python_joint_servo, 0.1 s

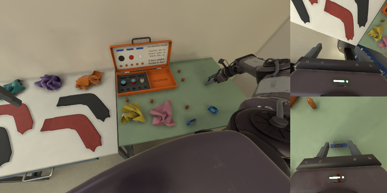R joints 70 74 -116 34 -27 53 -125, 435 -711 34, 45 23 -86, 45 -89 0, 64. L joints 164 40 -147 109 -78 47 -42, 428 279 377, 0 0 -100, 2 -100 0, 110. Torso joints 739. Base. Head -26 54. Camera 120 -34 640, 52 -25 -81, -43 -90 0
right.servo_j([1.223, 1.291, -2.017, 0.602, -0.468, 0.932, -2.178])
right.gripper.move(0.064)
left.servo_j([2.863, 0.696, -2.562, 1.905, -1.358, 0.826, -0.733])
left.gripper.move(0.110)
torso.move(0.739)
base.move(0.000, 0.000, 0.000)
head.move(-0.449, 0.949)

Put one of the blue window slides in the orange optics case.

right.servo_j([1.221, 1.291, -2.016, 0.604, -0.468, 0.932, -2.178])
right.gripper.move(0.061)
base.move(0.000, 0.000, 0.001)
